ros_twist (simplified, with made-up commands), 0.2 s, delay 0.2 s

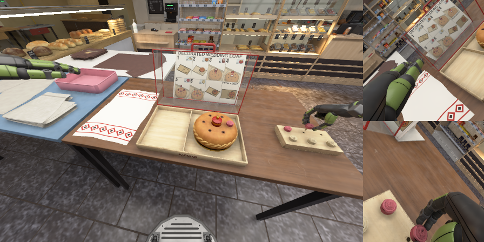R 480 -588 82, 0 -1 -100, 98 19 -1, 24, tips 15 28 124, 24 68 125, 6 67 125, -10 41 61, -21 40 55. L 358 338 304, 16 -9 -98, -86 48 -18, 29, tips 55 -104 74, 27 -144 96, 4 -153 102, -18 -145 97, -40 -125 83. Base. Camera 102 -1 478, 71 0 -70, 0 -100 0

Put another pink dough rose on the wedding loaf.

right_twist: {linear: {x: 0.038, y: 0.212, z: 0.126}, angular: {x: 0.00, y: -0.01, z: 0.44}}
right_gripper: {position: 0.009}
right_thumb: {thumb_x: 0.000, thumb_y: 0.000, thumb_z: 0.000}
right_index: {index_x: 0.000, index_y: 0.000, index_z: 0.000}
right_middle: {middle_x: 0.000, middle_y: 0.000, middle_z: 0.000}
right_ring: {ring_x: 0.000, ring_y: 0.000, ring_z: 0.000}
right_little: {little_x: 0.000, little_y: 0.000, little_z: 0.000}
left_twist: {linear: {x: 0.000, y: 0.002, z: -0.001}, angular: {x: 0.00, y: 0.00, z: 0.00}}
left_gripper: {position: 0.029}
left_thumb: {thumb_x: 0.000, thumb_y: 0.000, thumb_z: 0.000}
left_index: {index_x: 0.000, index_y: 0.000, index_z: 0.000}
left_middle: {middle_x: 0.000, middle_y: 0.000, middle_z: 0.000}
left_ring: {ring_x: 0.000, ring_y: 0.000, ring_z: 0.000}
left_little: {little_x: 0.000, little_y: 0.000, little_z: 0.000}
cmd_vel: {linear: {x: 0.000, y: 0.000}, angular: {z: 0.00}}
